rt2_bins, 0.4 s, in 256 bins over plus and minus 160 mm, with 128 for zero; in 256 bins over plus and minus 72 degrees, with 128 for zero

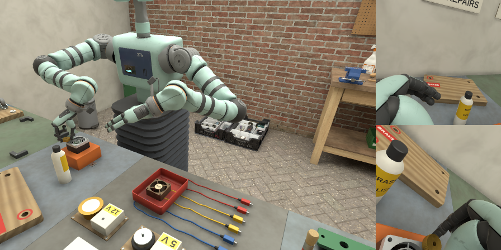R 478 -15 101, -1 0 -100, 87 -49 -1, 12, tips 12 22 104, 12 56 106, 6 38 53. L 434 229 218, 1 -82 -58, -100 -1 0, 73, tips 13 4 105, 18 -82 106, 4 -82 105. Base. Camera 889 740 544, -78 -44 -45, -50 86 3

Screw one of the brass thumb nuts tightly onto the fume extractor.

0 128 127 128 129 128 205 200 127 123 128 128 132 128 128 128 129 128 128 128 128 128 128 24 128 128 128 128 128 128 128 128 128 128 128 128
